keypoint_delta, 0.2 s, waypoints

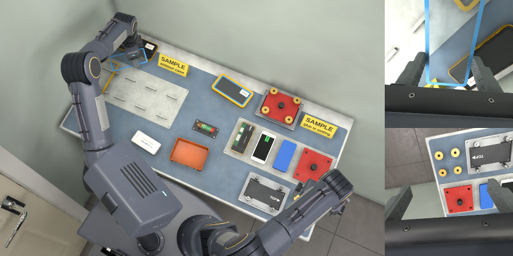R 337 1345 254, 0 100 0, -87 0 50, 110. L -251 1529 854, 0 100 0, -29 0 96, 67. Base. Camera 1603, -2 94 34, 100 2 0

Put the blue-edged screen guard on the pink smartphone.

R500500500 L508501524529499501473500503 B500500500
